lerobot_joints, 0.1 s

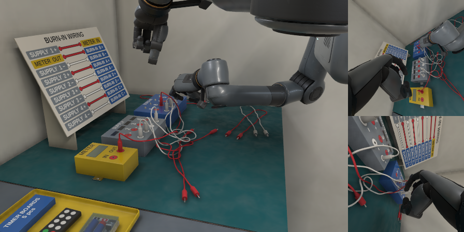R joints 4 18 -39 107 -48 -93 36, 495 -225 107, 5 -69 -72, 96 -16 22, 7, tips 17 30 107, 25 63 109, 6 44 75, -13 40 67. L joints 52 79 -46 136 78 -52 8, 502 100 293, 17 -1 -99, -48 87 -9, 7, tips 17 -30 108, 25 -63 109, 6 -44 75, -13 -40 66. Torso joints 699. Base. Camera 252 762 424, 26 -90 -35, -96 -28 0
{"right_j1.pos": 3.8, "right_j2.pos": 17.6, "right_j3.pos": -39.5, "right_j4.pos": 106.8, "right_j5.pos": -47.8, "right_j6.pos": -93.2, "right_j7.pos": 35.8, "right_grip.pos": 7, "right_thumb_x.pos": 16.8, "right_thumb_y.pos": 29.6, "right_thumb_z.pos": 107.4, "right_index_x.pos": 25.4, "right_index_y.pos": 62.7, "right_index_z.pos": 108.8, "right_middle_x.pos": 5.6, "right_middle_y.pos": 43.5, "right_middle_z.pos": 74.6, "right_ring_x.pos": -13.1, "right_ring_y.pos": 40.2, "right_ring_z.pos": 66.6, "left_j1.pos": 51.8, "left_j2.pos": 79.4, "left_j3.pos": -45.7, "left_j4.pos": 135.7, "left_j5.pos": 78.1, "left_j6.pos": -51.7, "left_j7.pos": 7.8, "left_grip.pos": 8, "left_thumb_x.pos": 17.4, "left_thumb_y.pos": -29.9, "left_thumb_z.pos": 107.9, "left_index_x.pos": 25.4, "left_index_y.pos": -63.1, "left_index_z.pos": 109.1, "left_middle_x.pos": 5.6, "left_middle_y.pos": -44.1, "left_middle_z.pos": 75.0, "left_ring_x.pos": -13.1, "left_ring_y.pos": -40.3, "left_ring_z.pos": 66.5, "t1.pos": 698.8, "forward.pos": 0.0, "left.pos": 0.0, "turn_left.pos": 0.0}

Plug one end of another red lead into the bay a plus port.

{"right_j1.pos": 5.2, "right_j2.pos": 12.0, "right_j3.pos": -40.3, "right_j4.pos": 99.4, "right_j5.pos": -52.5, "right_j6.pos": -100.2, "right_j7.pos": 41.1, "right_grip.pos": 7, "right_thumb_x.pos": 16.9, "right_thumb_y.pos": 29.6, "right_thumb_z.pos": 107.4, "right_index_x.pos": 25.3, "right_index_y.pos": 62.6, "right_index_z.pos": 108.4, "right_middle_x.pos": 5.6, "right_middle_y.pos": 43.6, "right_middle_z.pos": 74.4, "right_ring_x.pos": -13.1, "right_ring_y.pos": 40.2, "right_ring_z.pos": 66.7, "left_j1.pos": 51.7, "left_j2.pos": 79.4, "left_j3.pos": -45.7, "left_j4.pos": 135.7, "left_j5.pos": 78.1, "left_j6.pos": -51.7, "left_j7.pos": 7.8, "left_grip.pos": 8, "left_thumb_x.pos": 17.3, "left_thumb_y.pos": -29.9, "left_thumb_z.pos": 107.9, "left_index_x.pos": 25.7, "left_index_y.pos": -63.4, "left_index_z.pos": 109.0, "left_middle_x.pos": 5.6, "left_middle_y.pos": -43.9, "left_middle_z.pos": 74.7, "left_ring_x.pos": -13.2, "left_ring_y.pos": -40.6, "left_ring_z.pos": 66.4, "t1.pos": 698.8, "forward.pos": 0.1, "left.pos": 0.0, "turn_left.pos": 0.0}
